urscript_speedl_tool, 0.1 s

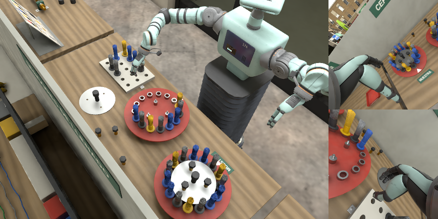R -97 1112 1082, 0 100 0, -71 0 -71, 35, tips 12 16 104, 20 63 105, 6 63 105. L 472 831 591, 0 100 0, 78 0 63, 81, tips 13 10 103, 18 -89 104, 3 -90 105. Base. Camera 1291, 4 80 59, 100 -4 0

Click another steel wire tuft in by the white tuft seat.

speedl(in_tool([-0.177, -0.159, 0.032, -0.05, -0.06, 0.38]), a=5) # right
rq_move(143) # right
set_thumb([0.000, 0.000, 0.000]) # right
set_index([0.000, 0.000, 0.000]) # right
set_middle([0.000, 0.000, 0.000]) # right
speedl(in_tool([0.003, 0.000, -0.001, 0.00, 0.00, 0.00]), a=5) # left
rq_move(0) # left
set_thumb([0.000, 0.000, 0.000]) # left
set_index([0.000, 0.000, 0.000]) # left
set_middle([0.000, 0.000, 0.000]) # left
set_base([0.000, 0.000, 0.00])
